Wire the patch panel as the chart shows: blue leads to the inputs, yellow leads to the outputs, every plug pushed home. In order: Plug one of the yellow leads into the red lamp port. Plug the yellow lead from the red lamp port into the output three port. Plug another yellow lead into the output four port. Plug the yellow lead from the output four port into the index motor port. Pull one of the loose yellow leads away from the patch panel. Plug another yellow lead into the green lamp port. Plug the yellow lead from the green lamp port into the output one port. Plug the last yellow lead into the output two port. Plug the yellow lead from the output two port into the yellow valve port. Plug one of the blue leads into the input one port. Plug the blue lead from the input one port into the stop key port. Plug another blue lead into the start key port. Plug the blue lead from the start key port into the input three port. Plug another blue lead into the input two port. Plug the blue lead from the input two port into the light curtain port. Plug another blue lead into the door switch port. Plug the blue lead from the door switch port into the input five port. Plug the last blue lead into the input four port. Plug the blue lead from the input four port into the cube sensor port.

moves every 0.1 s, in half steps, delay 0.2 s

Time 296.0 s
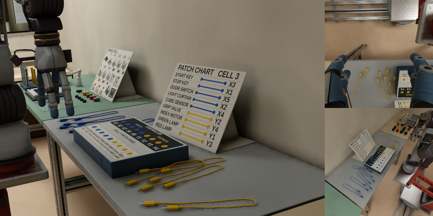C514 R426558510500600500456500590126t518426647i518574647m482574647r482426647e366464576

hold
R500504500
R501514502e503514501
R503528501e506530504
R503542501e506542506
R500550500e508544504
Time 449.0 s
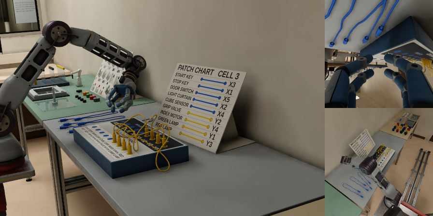C514 R441605692468557424591498459022t519481647i518519646m482519647r482481647e385525704

hold
R500500500
Rm500497501
Rm500493498
Rm500493498
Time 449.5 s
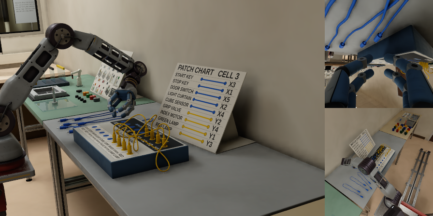C514 R441609691469555423592499462022t519481647i518519646m482519647r482481647e387527705

Rm500493498
Rm500493497
Rm500493497
Rm500493497
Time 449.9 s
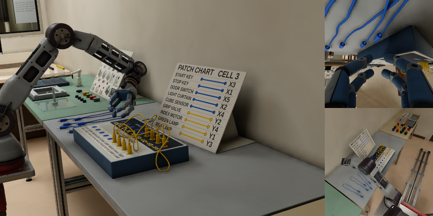C514 R441609691469555423592499462022t519481647i518519646m482512645r482481647e387527705

Rm500493497
Rm500493497
Rm500493496
Rm500493496
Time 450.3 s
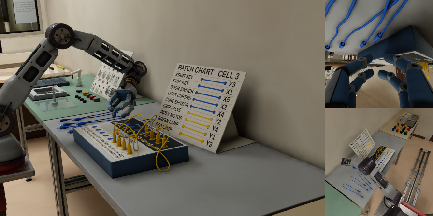C514 R441609691469555423592499462022t519481647i518519646m482504642r482481647e387527705

Rm500494496
Rm500494496
R499500498m500495496
R497504490m500496497
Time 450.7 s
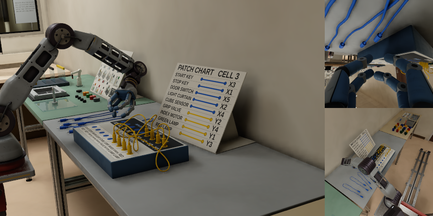C514 R441609691469555423592499462022t519481647i518519646m482495637r482481647e387527705

R492510484m500497497
R491520480500498500500
R492530482m500498498
R494536489m500499498
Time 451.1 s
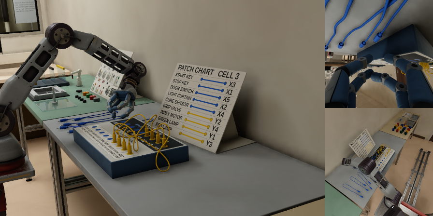C514 R441610690469555423592499462022t519481647i518519646m482490633r482481647e386527704

R497540497m500499498
R499538498m500499498
R500532500m500499498
R500524500500500500500m500499498
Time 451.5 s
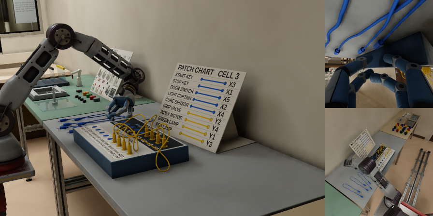C514 R439616687470555422593499463020t519481647i518517646m482489630r482481647e388528704

R501518502500502500500m500499498
R501508515500512500500m500499498
R502502525500524500500
R501502521500520500500
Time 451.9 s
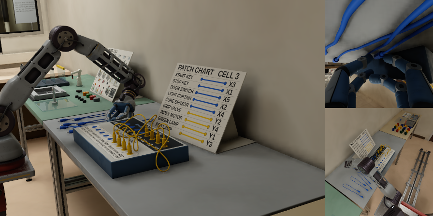C514 R440622688469555422593499463020t518481647i518517646m482487628r482481647e390530705

hold
hold
hold
Rt500502500i500499500m500521517r500502500
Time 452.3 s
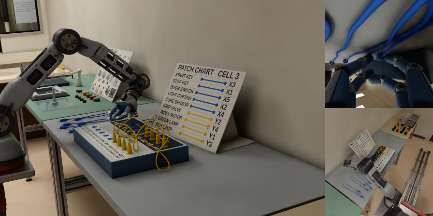C514 R439622691461555426588499452021t518482646i518519646m482487627r482481647e393533706

R499500498t500505500i500496500m500522520r500506500
hold
Rt501505500i500496501m500506506r500506500
Rt501505500i500496500m500498501r500506500
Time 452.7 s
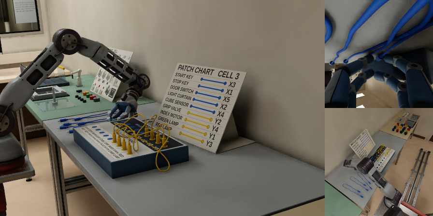C514 R439622691461555426588499452019t518483647i518518646m482501641r482483647e393533706

Rt501505500i500495500m500495500r500506500
Rt500501500i500499500m500495500r500506500
Rm500495500r500506499
Rr500507499
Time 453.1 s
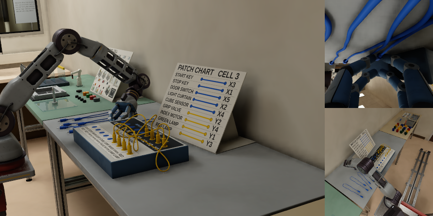C514 R439622691461555426588499452011t518487647i518514647m482506647r482490647e393533706

Ri500499499m500495499r500507499
Rr500508499
Rt501505498i500494498m500493497r500507497
Rt501508497i500489496m500487494r500512494
